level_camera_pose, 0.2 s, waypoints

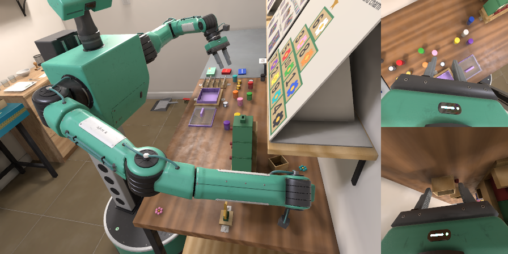R 236 663 500, 23 74 63, -94 0 35, 70. L 104 460 1099, 30 86 -41, -80 0 -60, 40. Base. Camera 697, -9 59 80, 99 14 0
R559666375523574563406500535070 L526615525530586459420500440040 B500500500

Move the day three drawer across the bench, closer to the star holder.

R559666375524574562407500535030
